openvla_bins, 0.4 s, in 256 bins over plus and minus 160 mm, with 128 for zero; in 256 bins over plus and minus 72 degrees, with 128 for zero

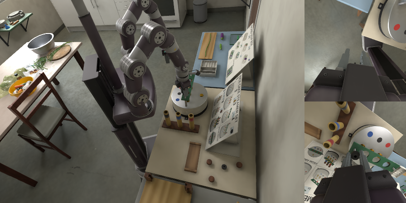R 201 -55 1186, 21 64 74, -36 -65 67, 27. L 119 -312 1433, 20 64 74, -17 77 -62, 36. Base. Camera 1116, -21 -64 -74

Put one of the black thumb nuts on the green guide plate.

128 130 131 128 128 128 46 128 128 128 128 128 128 97 128 128 128
